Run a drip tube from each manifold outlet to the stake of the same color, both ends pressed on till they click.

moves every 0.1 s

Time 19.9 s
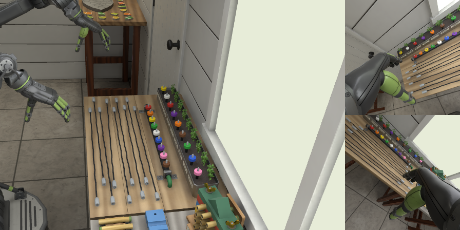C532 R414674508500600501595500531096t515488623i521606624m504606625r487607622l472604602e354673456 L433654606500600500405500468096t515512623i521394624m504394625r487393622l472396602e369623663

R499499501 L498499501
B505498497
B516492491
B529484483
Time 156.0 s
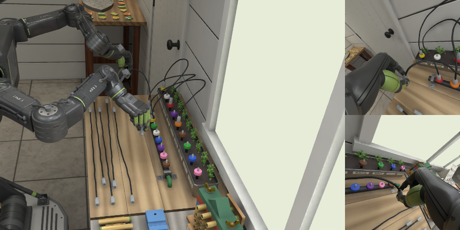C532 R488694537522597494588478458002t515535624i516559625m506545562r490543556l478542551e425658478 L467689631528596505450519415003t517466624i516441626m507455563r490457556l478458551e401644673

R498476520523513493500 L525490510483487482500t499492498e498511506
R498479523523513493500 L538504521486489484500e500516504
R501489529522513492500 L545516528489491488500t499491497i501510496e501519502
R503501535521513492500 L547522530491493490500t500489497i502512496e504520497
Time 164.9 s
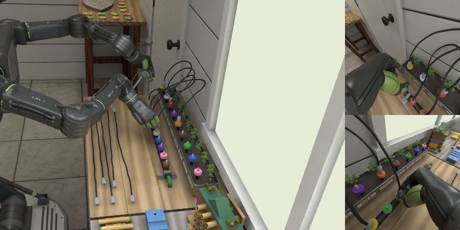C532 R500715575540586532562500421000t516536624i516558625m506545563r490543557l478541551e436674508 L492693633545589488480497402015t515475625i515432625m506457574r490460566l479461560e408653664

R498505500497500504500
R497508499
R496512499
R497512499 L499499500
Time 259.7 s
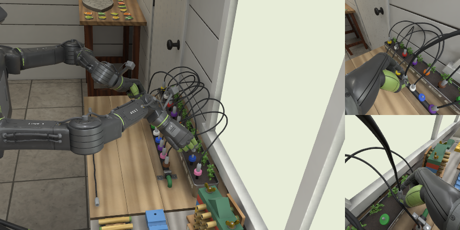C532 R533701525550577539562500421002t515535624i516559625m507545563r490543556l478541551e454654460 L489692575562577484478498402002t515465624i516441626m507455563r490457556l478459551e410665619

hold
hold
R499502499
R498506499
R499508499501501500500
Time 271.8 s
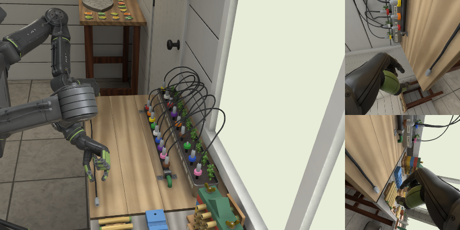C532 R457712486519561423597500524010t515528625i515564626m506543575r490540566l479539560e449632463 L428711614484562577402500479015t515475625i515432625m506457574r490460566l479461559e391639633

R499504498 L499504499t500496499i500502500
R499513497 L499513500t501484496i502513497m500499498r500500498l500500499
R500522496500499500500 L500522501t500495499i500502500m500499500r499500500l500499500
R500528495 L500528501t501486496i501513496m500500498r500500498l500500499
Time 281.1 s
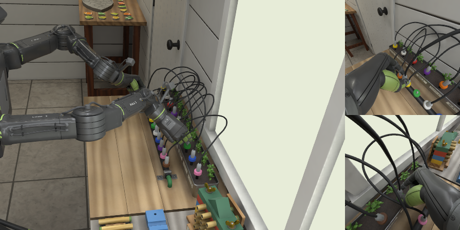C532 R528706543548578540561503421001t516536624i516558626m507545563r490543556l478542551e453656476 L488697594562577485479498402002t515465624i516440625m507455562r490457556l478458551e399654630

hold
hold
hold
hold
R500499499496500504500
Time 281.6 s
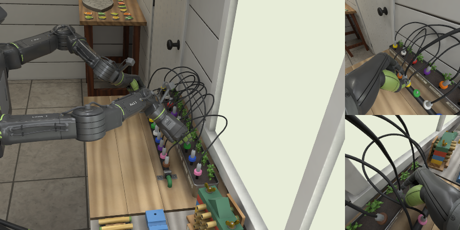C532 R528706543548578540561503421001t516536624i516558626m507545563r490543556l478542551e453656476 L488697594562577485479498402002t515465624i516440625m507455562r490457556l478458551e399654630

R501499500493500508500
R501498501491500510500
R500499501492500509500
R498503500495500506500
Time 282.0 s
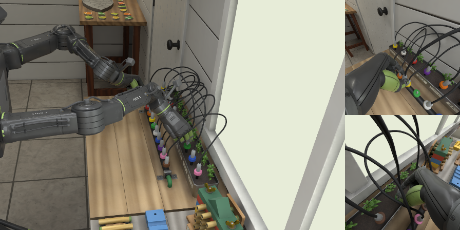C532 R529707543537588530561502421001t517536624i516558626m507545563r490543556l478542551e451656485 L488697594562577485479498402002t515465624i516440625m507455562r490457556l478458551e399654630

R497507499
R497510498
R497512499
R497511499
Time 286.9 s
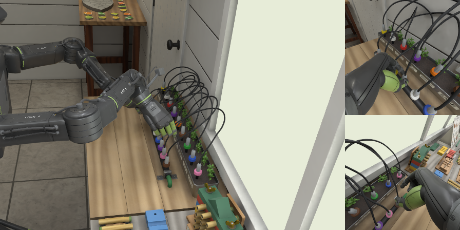C532 R511689526535589529561501421016t515525624i515568626m507544574r490540566l479539559e453644460 L499714584563576483479496402001t515464624i516440625m507455563r490457556l478458551e410663619

Lt502482494i503517494
R499499500 Lt502479492i503520492
Lt502476490i503524490
L499500500t503473487i504527487
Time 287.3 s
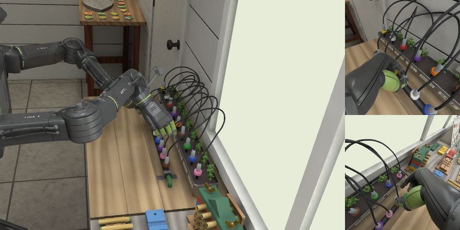C532 R511689526535589529561501421016t515525624i515568626m507544574r490540566l479539559e453644460 L498715584563576483479496402001t515463624i517440625m507455563r490457556l478458551e410663619

Lt504469484i505531484
L500500500501500504500t504467483i505533482
L500500499503500510500
L500499498503500514500e512489487
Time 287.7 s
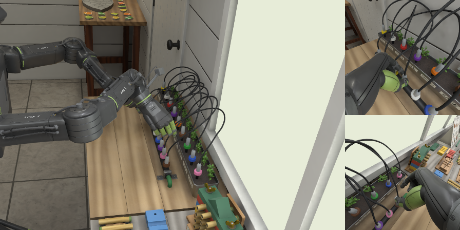C532 R511689527535589529561501421016t515525624i515568626m507544574r490540566l479539559e453644460 L499715584558580485479497402000t515463624i516441625m507455563r490457556l478458551e411662618

L500500497503500515500i507532483
L499502497503500511500
L498505498501500506500
L497509498
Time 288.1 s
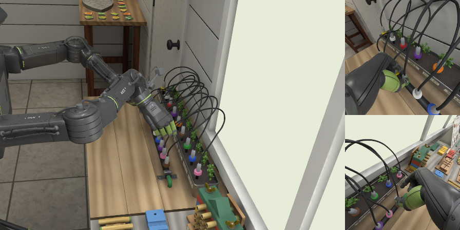C532 R511689526535589529561502421016t515525624i515568626m507544574r490540566l479539559e453644460 L499715584546588488480498402000t516463624i516441625m507455563r490457556l478458551e414659614

L496512498
L496512498
hold
hold
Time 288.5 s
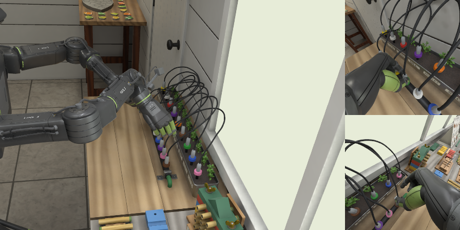C532 R511689526535589529561501421016t515525624i515568626m507544574r490540566l479539559e453644460 L499716584546588489480498402000t518463624i516441625m507455563r490457556l478458551e414660614

Lt500468484
L497511497
L496514496t502467483
L496516496
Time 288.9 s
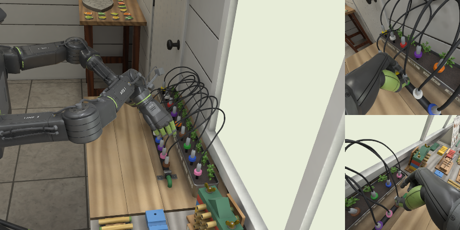C532 R511689526535589529561501421016t515525624i515568626m507544574r490540566l479539559e453644460 L499716584546588489480498402000t518463624i516441625m507455563r490457556l478458551e415660613

L496517496
L497515496
hold
hold
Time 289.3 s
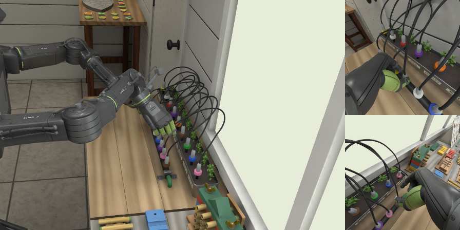C532 R511689526535589529561501421016t515525624i515568626m507544574r490540566l479539559e453644460 L498717584547588489480498402000t520463624i516441625m507455563r490457556l478458551e415661613

hold
R495499497 L497506496t500475489i505525489
R488498494 L497499497t500491497i502509497
R482497491 L498498497t500501500i500499500
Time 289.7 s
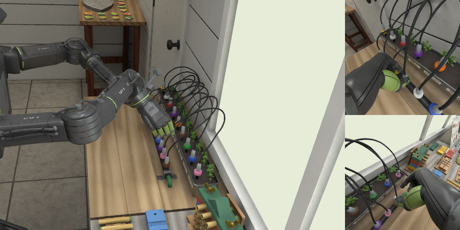C532 R510689526535589529561501421016t515525624i515568626m507544574r490540566l479539559e452644458 L498717584546588489480498402000t520463624i516441625m507455563r490457556l478458551e414661613

R477496489 L496497497t500503500i500497500
R475496488 L489491498t500505500i499496500
R475496488e498495486 L481483502t498510500i500493500m500502503r500502503l501502502e492489512
R475496488500500501500e498494487 L473474505t497508500i500493500m500502505r500503504l500501503e485484517
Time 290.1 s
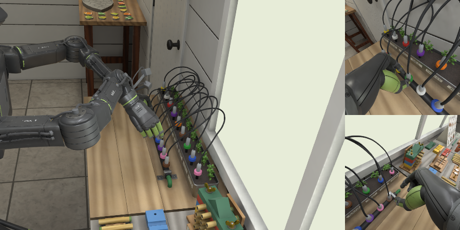C532 R499688521536589529561501421016t515525624i515568626m507544574r490540566l479539559e452643451 L494714583544589488480497402009t519469624i515435625m507456564r490458557l478459552e412658616

R476497489 L467469506t496505500i499497500m500501507r500502506l500502506e481482520
R476498490 L463469504i499500500m500500506
R476497489 L461469502m500499506l500500503
R476496489 L461468500m500500502r500500502l501500502
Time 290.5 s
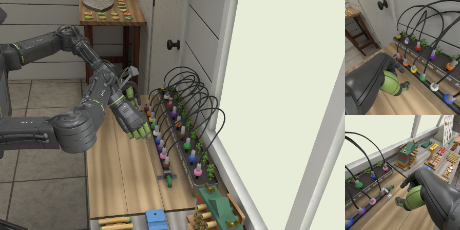C532 R489687516535589529561502421016t515525624i515568626m507544574r490540566l479539559e450642446 L479701586545589488479497402015t516474624i515431625m507457572r490460563l478461557e404651625

R477497489 L461470500m499500502r500500502
R478497490e498494492 L464472500500500500500r500500502e481485512
R481497491e496488493 L468475500m500500502r500500502l500500501
R486498493e496488495 L476480499
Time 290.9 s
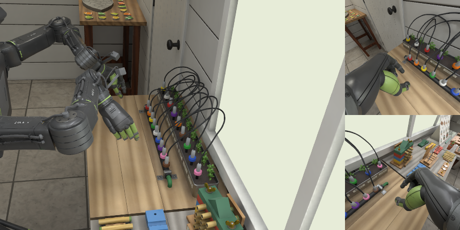C532 R481686512535589529561502421016t515525624i515568626m507544574r490540566l479539559e449639442 L465690587545589488479497402015t516474624i515432625m506457573r490460565l479461559e396645631

R490499495e497492497 L483487500
R495499497e498495499 L492493499
R498499499 L497498499
hold
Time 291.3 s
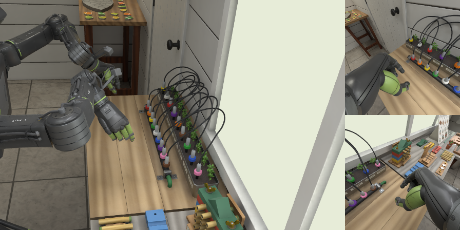C532 R477686511535589529561502421016t515525624i515568626m507544574r490540566l479539559e448636441 L459686587545589488479497402015t516474624i515432625m507457574r490460566l478461559e393644632

hold
hold
hold
hold
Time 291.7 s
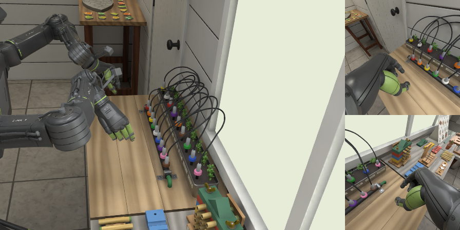C532 R477686511535589529561502421016t515525624i515568626m507544574r490540566l479539559e448636441 L459686587545589488479497402015t516474624i515432625m507457574r490460566l478461559e393644632

hold
hold
hold
hold
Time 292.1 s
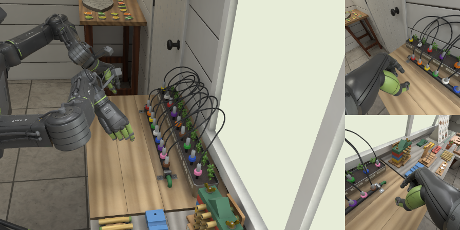C532 R477686511535589529561502421016t515525624i515568626m507544574r490540566l479539559e448636441 L459686587544589488479497402015t516474624i515432625m507457574r490460566l478461559e393644632

done
